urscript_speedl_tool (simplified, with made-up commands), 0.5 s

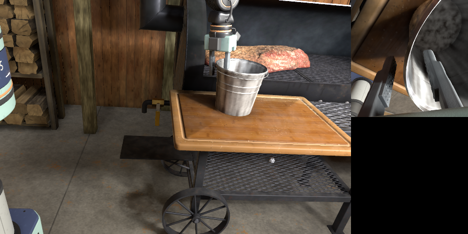R 162 284 837, 10 99 -7, 81 -12 -58, 37. Camera 1174, 4 47 88, 100 -8 0

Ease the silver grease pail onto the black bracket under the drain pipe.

speedl(in_tool([0.000, -0.001, -0.002, 0.00, 0.00, 0.00]), a=5)
rq_move(254)
